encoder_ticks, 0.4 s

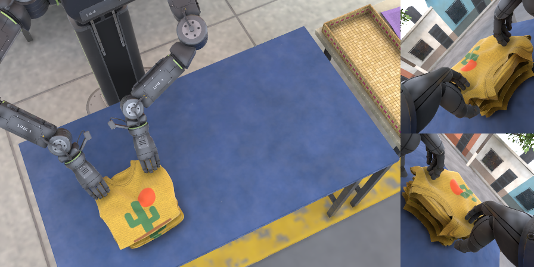R joints 80 62 -115 99 26 -26 71, 549 -290 874, 13 3 -99, 97 21 13, 48, tips 12 9 104, 17 70 105, 4 69 105, -11 70 102, -23 72 92. L joints 69 -1 -102 73 26 -62 86, 554 -130 874, 13 -3 -99, -97 20 -14, 46, tips 12 -10 105, 18 -68 106, 3 -69 105, -10 -68 102, -24 -71 92. Torso joints 782. Base. Camera 1172 -218 2268, -40 19 -90, 50 87 -4
2954,2752,740,3178,2341,1752,2859,48,12,9,104,17,70,105,4,69,105,-11,70,102,-23,72,92,2837,2032,887,2874,2339,1342,3024,46,12,-10,105,18,-68,106,3,-69,105,-10,-68,102,-24,-71,92,782,0,0,2048

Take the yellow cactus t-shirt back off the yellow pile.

2900,2743,772,3154,2275,1765,2902,49,12,8,104,17,70,105,4,70,105,-11,71,102,-23,72,92,2783,2030,924,2843,2279,1354,3002,46,12,-10,105,18,-68,106,3,-69,105,-10,-69,102,-24,-71,92,782,0,0,2048
